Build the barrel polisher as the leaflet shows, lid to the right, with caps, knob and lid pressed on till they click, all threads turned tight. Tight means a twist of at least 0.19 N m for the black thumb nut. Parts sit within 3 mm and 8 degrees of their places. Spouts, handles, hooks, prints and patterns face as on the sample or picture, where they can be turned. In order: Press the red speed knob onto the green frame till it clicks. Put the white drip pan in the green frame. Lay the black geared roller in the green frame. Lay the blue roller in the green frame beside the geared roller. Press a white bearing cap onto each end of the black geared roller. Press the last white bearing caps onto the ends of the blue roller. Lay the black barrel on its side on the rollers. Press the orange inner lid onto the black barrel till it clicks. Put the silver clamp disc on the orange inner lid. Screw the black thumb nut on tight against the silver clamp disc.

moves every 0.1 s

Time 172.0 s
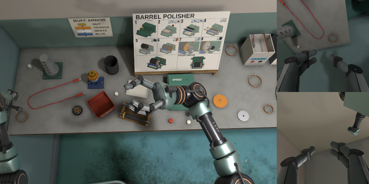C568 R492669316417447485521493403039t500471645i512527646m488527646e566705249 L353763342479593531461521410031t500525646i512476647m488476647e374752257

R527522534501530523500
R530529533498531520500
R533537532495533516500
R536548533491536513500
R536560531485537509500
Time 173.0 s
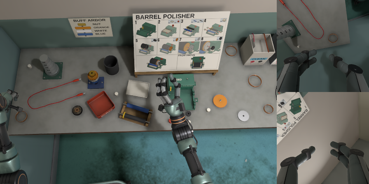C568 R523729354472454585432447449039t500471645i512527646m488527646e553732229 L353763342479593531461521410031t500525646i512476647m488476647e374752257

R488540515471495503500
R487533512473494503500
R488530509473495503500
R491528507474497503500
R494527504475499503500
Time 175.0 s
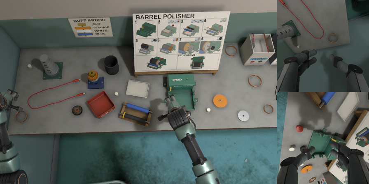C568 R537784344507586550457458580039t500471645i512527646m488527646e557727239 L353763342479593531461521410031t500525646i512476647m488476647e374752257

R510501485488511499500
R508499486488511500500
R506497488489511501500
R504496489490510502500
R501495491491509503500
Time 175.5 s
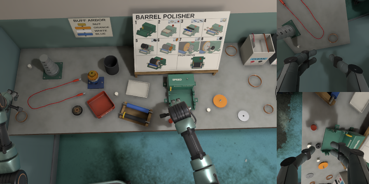C568 R542784337514595528475476594039t500471645i512527646m488527646e554729243 L353763342479593531461521410031t500525646i512476647m488476647e374752257

R499493492491509503500
R498493493492508504500
R495492495493507504500
R494492495493506504500
R493492496494505505500
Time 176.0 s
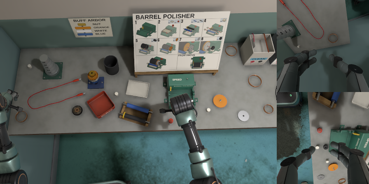C568 R540781334510599512490489599039t500471645i512527646m488527646e552732249 L353763342479593531461521410031t500525646i512476647m488476647e374752257

R494492497495504505500
R494492498495503504500
R494492498495503504500
R494493498496502503500
R495494498497502502500
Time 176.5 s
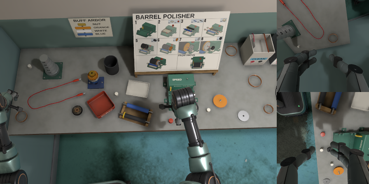C568 R538778333503600503496497600039t500471645i512527646m488527646e549732254 L353763342479593531461521410031t500525646i512476647m488476647e374752257

R496495498498501502500
R497496498499501502500
R498496499
hold
hold
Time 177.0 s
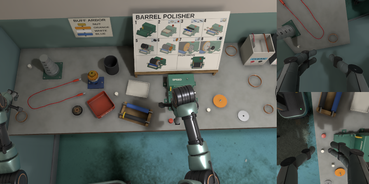C568 R536776333500600500498500600039t500471645i512527646m488527646e549732255 L353763342479593531461521410031t500525646i512476647m488476647e374752257

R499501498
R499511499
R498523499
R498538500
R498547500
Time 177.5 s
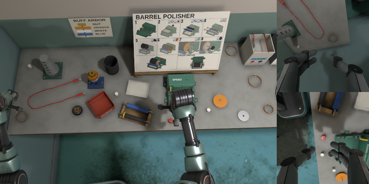C568 R536787333500600500498500600039t500471645i512527646m488527646e545737254 L353763342479593531461521410031t500525646i512476647m488476647e374752257

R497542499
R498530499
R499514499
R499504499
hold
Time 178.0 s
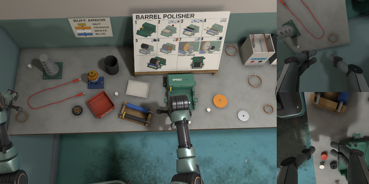C568 R535801333500600500498500600039t500471645i512527646m488527646e538743253 L353763342479593531461521410031t500525646i512476647m488476647e374752257

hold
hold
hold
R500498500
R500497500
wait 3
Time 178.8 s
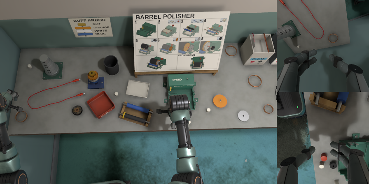C568 R535801333500600500498500600039t500471645i512527646m488527646e538743254 L353763342479593531461521410031t500525646i512476647m488476647e374752257

R506498499500496500500
R514498499500492500500
R523498499500487499500
R527499499500484499500
R525499499500487500500
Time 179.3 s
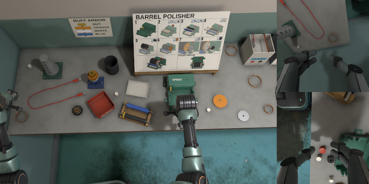C568 R545801333501600500480500598039t500471645i512527646m488527646e543739254 L353763342479593531461521410031t500525646i512476647m488476647e374752257

R517500499500491500500
R508499499500495500500
hold
hold
R499499498
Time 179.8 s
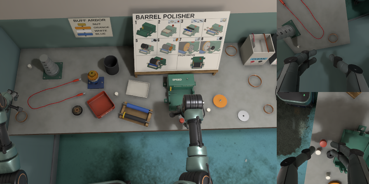C568 R549801334500600500472500596039t500471645i512527646m488527646e545737254 L353763342479593531461521410031t500525646i512476647m488476647e374752257

R500500498
R500503498
R499507499
R498513499t500504499i500497499m500497499
R499517499t500502500i500498500m500498500
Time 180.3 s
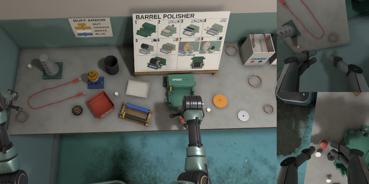C568 R549805333500600500472500596038t500472645i512527646m488527646e543739254 L353763342479593531461521410031t500525646i512476647m488476647e374752257

R499514498t500506499i500496500m500496500
R499508499t500499500i500501500m500501500
R499503499t500499500i500500501m500500501
Ri500501500m500501500
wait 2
Rt500504500i500495500m500495500
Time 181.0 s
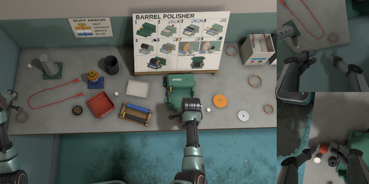C568 R549809333500600500472501596035t500474645i512525646m488525646e541740255 L353763342479593531461521410031t500525646i512476647m488476647e374752257

Ri500496500m500496500
Ri500496500m500496500
Rt500504500i500495500m500495500
Rt500504500
Ri500496500m500496500
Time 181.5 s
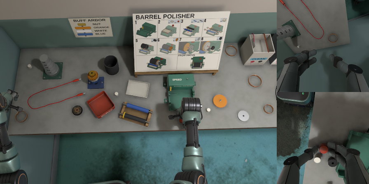C568 R549809333500600500472500596023t500479645i512519646m488519646e541740255 L353763342479593531461521410031t500525646i512476647m488476647e374752257

Rt500504500i500496500m500496500
Rt500504500i500496500m500496500
Rt500499500i500495500m500495500
Rt500502499i500498499m500498499
Rt500508497i500494498m500494498
Rt500515494i500492496m500492496
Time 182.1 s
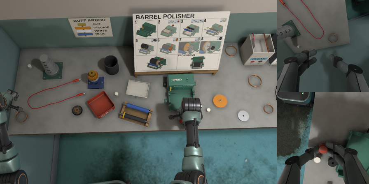C568 R549809333500600500472501596017t500482645i512515646m488515646e541740255 L353763342479593531461521410031t500525646i512476647m488476647e374752257

R499498499t500516494i500491496m500491496
R499495499501500500500i500489496m500490496
R499488498
R500479498m500489496
R500470499
